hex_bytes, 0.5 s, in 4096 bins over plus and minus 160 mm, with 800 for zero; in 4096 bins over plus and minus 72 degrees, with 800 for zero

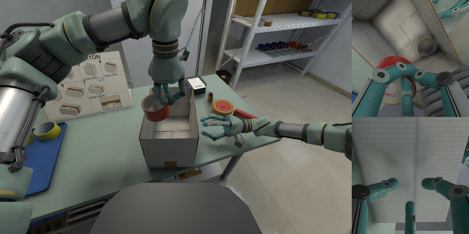R 121 447 379, -100 0 1, 1 -87 50, 44, tips 0 -30 147, 26 15 146, -26 15 147. L -24 283 338, 0 100 1, 100 0 -10, 1, tips 0 6 143, 9 7 142, 0 -8 143. Base. Head 0 46. Camera 550, 0 72 69, 100 0 0

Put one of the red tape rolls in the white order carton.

800800800800800800B038008008008008008008008008007D681E8A58277B861AE0A800800800800800800800800800800800800800800
